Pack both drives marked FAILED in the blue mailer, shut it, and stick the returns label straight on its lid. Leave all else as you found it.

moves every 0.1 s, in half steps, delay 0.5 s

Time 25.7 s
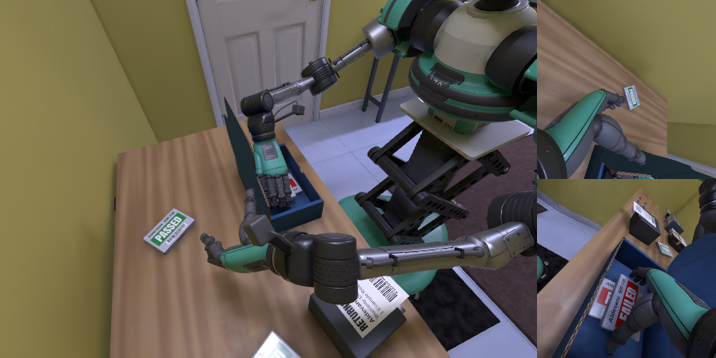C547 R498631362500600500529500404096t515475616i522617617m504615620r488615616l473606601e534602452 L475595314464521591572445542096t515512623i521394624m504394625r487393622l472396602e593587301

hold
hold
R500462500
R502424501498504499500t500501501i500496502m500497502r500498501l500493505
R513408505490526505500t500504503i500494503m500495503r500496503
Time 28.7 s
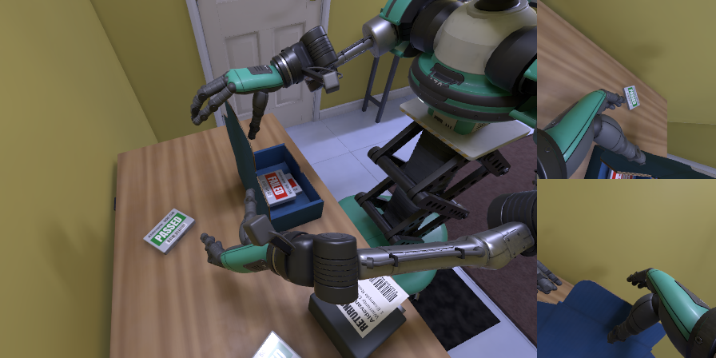C547 R475573352447582479423443471096t515488623i521606624m504607625r488607621l472605602e531593443 L476595314464521591572445542096t515512623i521394624m504394625r487393622l472396602e593587301

R536516513499500504500
R532518512499500504500l500499501
R526518510497500503500e504510519
R521520508496500505500
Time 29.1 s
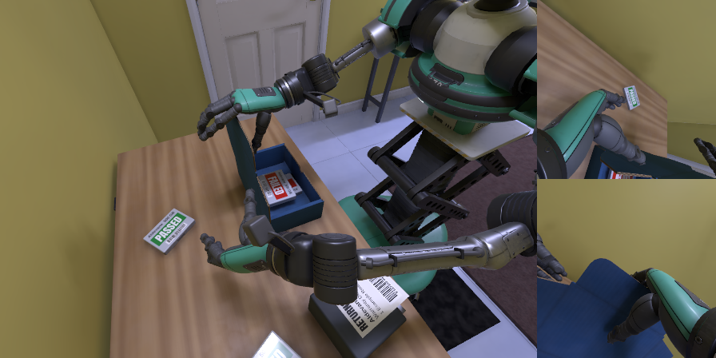C547 R475584352442579478427438472096t515488623i521606624m504607625r488607621l472605602e534600447 L475595314464521591572445542096t515512623i521394624m504394625r487393622l472396602e593587301

R515528506495500509500l500498501
R514534503493500512500
R506538502492500516500l500497502
R498540499490498520500
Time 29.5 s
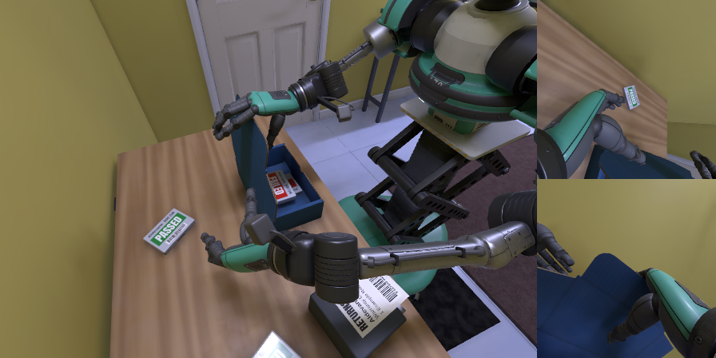C547 R482586355439576477429435472096t515488623i521606624m504607625r488607621l472606601e536604451 L476595315464521591572445542096t515512623i521394624m504394625r487393622l472396602e593587301

R489546496490498522500l501497502
R483550494489500524500l501499501
R482542491486500525500
R488532493486498525500l500501499
